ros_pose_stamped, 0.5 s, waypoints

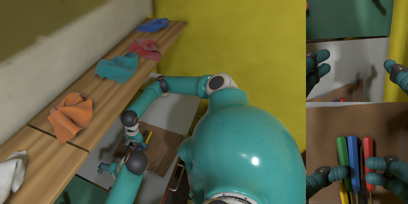R 409 -85 837, 0 1 -100, 98 -19 0, 22, tips 0 -20 129, 12 19 131, -12 19 131. L 437 123 951, 57 0 -82, 80 -20 56, 79, tips 0 49 145, 12 -47 147, -12 -48 147. Base. Camera 156 351 1659, 22 -67 -71, -97 -24 -7
right_pose: {position: {x: 0.4085, y: -0.0854, z: 0.8372}, orientation: {x: -0.773, y: -0.635, z: -0.001, w: 0.003}}
right_gripper: {position: 0.0218}
right_thumb: {thumb_x: 0.0000, thumb_y: -0.0201, thumb_z: 0.1293}
right_index: {index_x: 0.0115, index_y: 0.0189, index_z: 0.1307}
right_middle: {middle_x: -0.0115, middle_y: 0.0188, middle_z: 0.1306}
left_pose: {position: {x: 0.4373, y: 0.1233, z: 0.9506}, orientation: {x: 0.738, y: 0.604, z: 0.232, w: 0.192}}
left_gripper: {position: 0.0790}
left_thumb: {thumb_x: 0.0000, thumb_y: 0.0487, thumb_z: 0.1453}
left_index: {index_x: 0.0115, index_y: -0.0472, index_z: 0.1469}
left_middle: {middle_x: -0.0115, middle_y: -0.0476, middle_z: 0.1470}
base: {forward: 0.0000, left: 0.0000, turn_left: 0.000}

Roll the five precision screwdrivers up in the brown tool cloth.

right_pose: {position: {x: 0.4085, y: -0.0851, z: 0.8694}, orientation: {x: -0.773, y: -0.635, z: -0.001, w: 0.004}}
right_gripper: {position: 0.0217}
right_thumb: {thumb_x: 0.0000, thumb_y: -0.0198, thumb_z: 0.1290}
right_index: {index_x: 0.0115, index_y: 0.0190, index_z: 0.1307}
right_middle: {middle_x: -0.0115, middle_y: 0.0190, middle_z: 0.1306}
left_pose: {position: {x: 0.4373, y: 0.1233, z: 0.9507}, orientation: {x: 0.739, y: 0.603, z: 0.232, w: 0.191}}
left_gripper: {position: 0.0794}
left_thumb: {thumb_x: 0.0000, thumb_y: 0.0488, thumb_z: 0.1453}
left_index: {index_x: 0.0115, index_y: -0.0475, index_z: 0.1469}
left_middle: {middle_x: -0.0115, middle_y: -0.0479, middle_z: 0.1469}
